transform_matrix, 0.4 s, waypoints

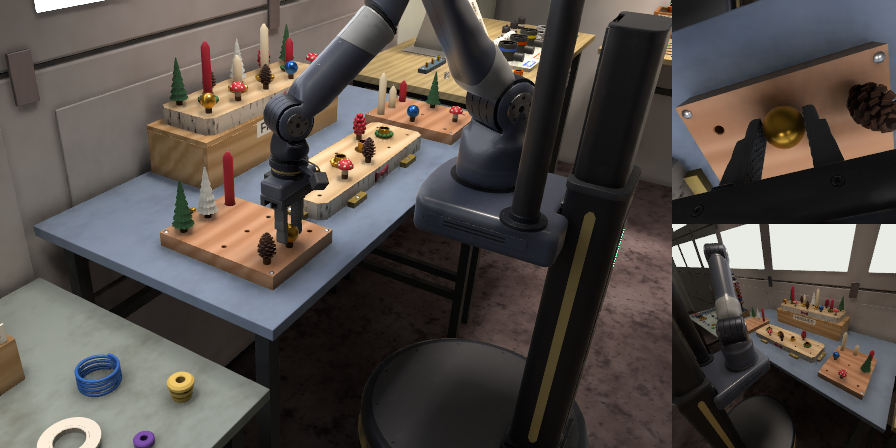R 307 403 62, -1 0 -100, 2 100 0, 35. Base. Camera -281 1282 680, 42 -76 -49, -86 -50 4
matrix: -1.000 0.020 -0.006 0.307 0.020 1.000 -0.004 0.403 0.006 -0.004 -1.000 0.062; gripper: 0.035
base: 0.000 0.000 0.000

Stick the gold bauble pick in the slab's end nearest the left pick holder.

matrix: -1.000 0.020 -0.007 0.307 0.020 1.000 -0.005 0.404 0.007 -0.005 -1.000 0.068; gripper: 0.031
